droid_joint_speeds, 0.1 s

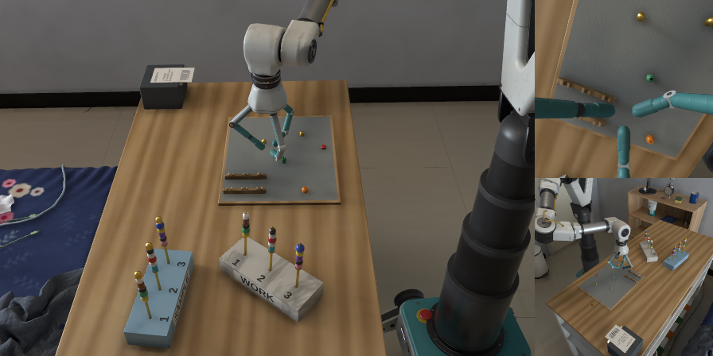R joints 60 53 -84 117 65 -82 -100, 478 -215 865, -1 0 -100, -97 26 1, 23, tips 0 -18 168, 15 9 167, -16 9 167. Torso joints 459. Base. Camera 552 836 1729, -4 -75 -66, -100 9 -4

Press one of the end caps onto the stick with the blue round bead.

[0.07, 0.31, -0.20, -0.22, 0.08, 0.36, -0.42, 0.87, 0.000, 0.000, 0.000, 0.000, 0.000, 0.000, 0.000, 0.000, 0.000, -0.005, 0.000, 0.000, 0.00]
